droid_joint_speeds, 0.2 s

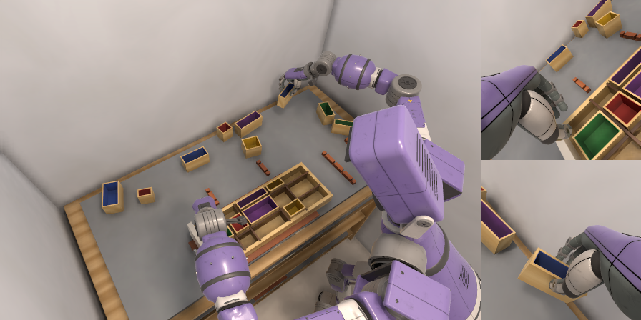R joints 137 77 -113 73 92 -46 5, 570 -545 153, 6 -1 -100, 99 -15 7, 28, tips 17 37 124, 26 80 126, 3 81 126, -10 40 66. L joints 130 51 -97 98 95 -54 3, 569 140 185, 0 0 -100, -71 71 0, 20, tips 14 -29 124, 21 -66 126, 4 -62 126, -10 -40 66. Torso joints 394. Base. Camera 298 485 1104, 26 -52 -81, -90 -44 0

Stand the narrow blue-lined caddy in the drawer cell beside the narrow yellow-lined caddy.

[-0.18, 0.15, 0.30, 0.16, 0.96, -0.22, -1.62, 0.86, 0.000, 0.000, 0.000, 0.000, 0.000, 0.000, 0.000, 0.000, 0.000, 0.000, 0.000, 0.000, 0.00, 0.00, 0.00, 0.00, 0.00, 0.00, 0.00, 0.80, 0.000, 0.000, 0.000, 0.000, 0.000, 0.000, 0.000, 0.000, 0.000, 0.000, 0.000, 0.000, 0.000, 0.000, 0.000, 0.00]
